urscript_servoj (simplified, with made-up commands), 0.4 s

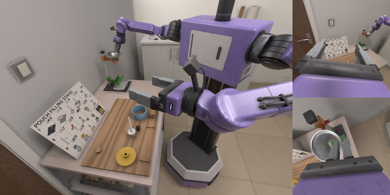R joints 113 131 84 109 33 102 5, 249 -711 327, 22 -36 -90, -87 -49 -2, 16. L joints 129 54 44 107 47 -41 67, 545 80 488, 27 -96 -7, -96 -26 -14, 94. Torso joints 833. Base. Camera 733 351 710, -45 -65 -62, -79 61 -6
right: servoj([1.9647, 2.2914, 1.4716, 1.9099, 0.5781, 1.7853, 0.0954])
right: rq_move(211)
left: servoj([2.2429, 0.9481, 0.7682, 1.8662, 0.8250, -0.7193, 1.1689])
left: rq_move(0)
set_torso([0.833])
set_base([0.000, 0.000, 0.0000])

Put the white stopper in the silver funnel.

right: servoj([1.8846, 2.2352, 1.5838, 2.0675, 0.5605, 1.9589, 0.1142])
left: servoj([2.2411, 0.9461, 0.7689, 1.8634, 0.8259, -0.7206, 1.1695])
set_base([0.000, 0.000, -0.0001])
